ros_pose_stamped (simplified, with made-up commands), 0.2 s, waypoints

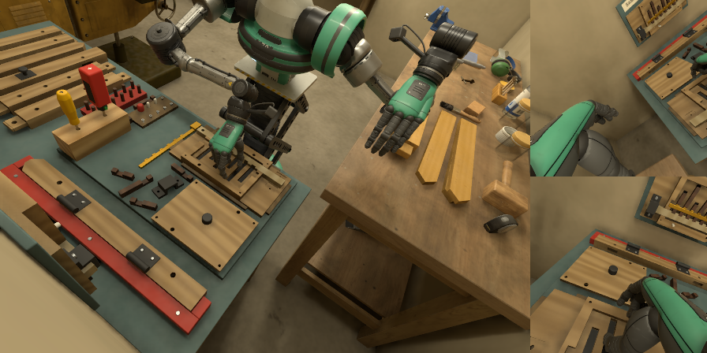R 457 156 891, 3 31 -95, 100 -8 0, 30, tips 15 16 124, 15 79 125, 6 44 74, -10 40 66, -21 39 59. L 314 441 1141, 0 0 -100, -100 1 0, 96, tips 15 12 123, 21 -106 124, 4 -106 125, -13 -107 122, -28 -104 102. Base. Camera 907 410 1515, -61 -20 -77, -54 82 21
right_pose: {position: {x: 0.4569, y: 0.1562, z: 0.8912}, orientation: {x: -0.726, y: -0.670, z: -0.116, w: 0.107}}
right_gripper: {position: 0.0305}
right_thumb: {thumb_x: 0.0153, thumb_y: 0.0156, thumb_z: 0.1240}
right_index: {index_x: 0.0152, index_y: 0.0787, index_z: 0.1253}
right_middle: {middle_x: 0.0060, middle_y: 0.0435, middle_z: 0.0735}
right_ring: {ring_x: -0.0100, ring_y: 0.0401, ring_z: 0.0655}
right_little: {little_x: -0.0213, little_y: 0.0393, little_z: 0.0591}
left_pose: {position: {x: 0.3139, y: 0.4412, z: 1.1407}, orientation: {x: 0.704, y: -0.711, z: 0.002, w: 0.001}}
left_gripper: {position: 0.0960}
left_thumb: {thumb_x: 0.0150, thumb_y: 0.0120, thumb_z: 0.1231}
left_index: {index_x: 0.0211, index_y: -0.1057, index_z: 0.1242}
left_middle: {middle_x: 0.0040, middle_y: -0.1062, middle_z: 0.1253}
left_ring: {ring_x: -0.0126, ring_y: -0.1069, ring_z: 0.1215}
left_little: {little_x: -0.0282, little_y: -0.1044, little_z: 0.1022}
base: {forward: 0.0000, left: 0.0000, turn_left: 0.000}

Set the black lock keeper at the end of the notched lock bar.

right_pose: {position: {x: 0.5231, y: 0.0950, z: 0.8893}, orientation: {x: -0.727, y: -0.668, z: -0.114, w: 0.105}}
right_gripper: {position: 0.0329}
right_thumb: {thumb_x: 0.0151, thumb_y: 0.0141, thumb_z: 0.1242}
right_index: {index_x: 0.0149, index_y: 0.0797, index_z: 0.1255}
right_middle: {middle_x: 0.0058, middle_y: 0.0433, middle_z: 0.0748}
right_ring: {ring_x: -0.0101, ring_y: 0.0400, ring_z: 0.0668}
right_little: {little_x: -0.0211, little_y: 0.0400, little_z: 0.0596}
left_pose: {position: {x: 0.3140, y: 0.4413, z: 1.1408}, orientation: {x: 0.707, y: -0.707, z: 0.000, w: 0.000}}
base: {forward: 0.0000, left: 0.0004, turn_left: 0.001}
